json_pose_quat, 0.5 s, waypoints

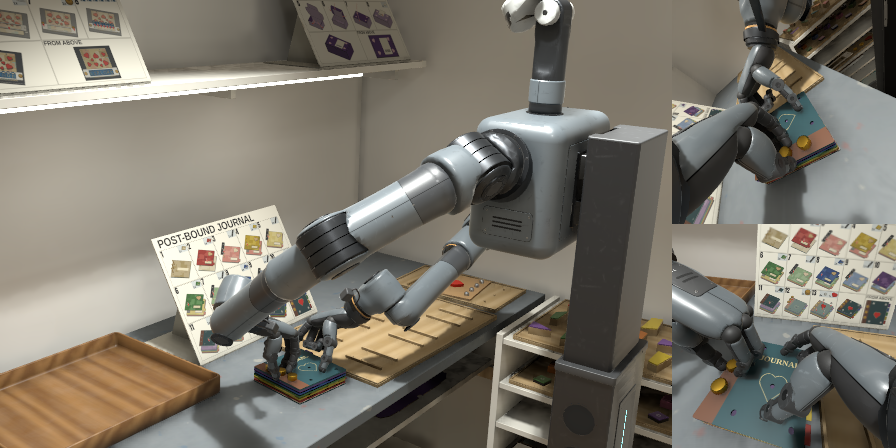R 450 181 46, 8 51 -85, 97 -23 -4, 55, tips 19 -3 123, 28 95 125, 6 44 74, -13 41 65. L 459 264 49, -1 -4 -100, 4 100 -4, 13, tips 17 -31 123, 25 -61 123, 6 -61 123, -13 -41 62. Base. Camera -515 1481 806, 55 -79 -27, -82 -58 3
{"right": {"position": [0.450, 0.181, 0.046], "rotation": [0.184, -0.760, -0.591, -0.198], "gripper": 0.055, "thumb": [0.019, -0.003, 0.123], "index": [0.028, 0.095, 0.125], "middle": [0.006, 0.044, 0.074], "ring": [-0.013, 0.041, 0.065]}, "left": {"position": [0.459, 0.264, 0.049], "rotation": [0.005, -0.022, -1.000, 0.021], "gripper": 0.013, "thumb": [0.017, -0.031, 0.123], "index": [0.025, -0.061, 0.123], "middle": [0.006, -0.061, 0.123], "ring": [-0.013, -0.041, 0.062]}, "base": [0.000, 0.000, 0.000]}

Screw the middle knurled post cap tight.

{"right": {"position": [0.450, 0.180, 0.038], "rotation": [0.177, -0.759, -0.596, -0.195], "gripper": 0.052, "thumb": [0.016, -0.001, 0.124], "index": [0.027, 0.093, 0.125], "ring": [-0.013, 0.041, 0.066]}, "left": {"position": [0.459, 0.265, 0.044], "rotation": [-0.001, 0.205, -0.978, 0.022], "gripper": 0.000, "thumb": [0.019, -0.059, 0.114], "index": [0.024, -0.053, 0.120], "middle": [0.006, -0.051, 0.120], "ring": [-0.013, -0.041, 0.063]}, "base": [0.000, 0.000, -0.001]}
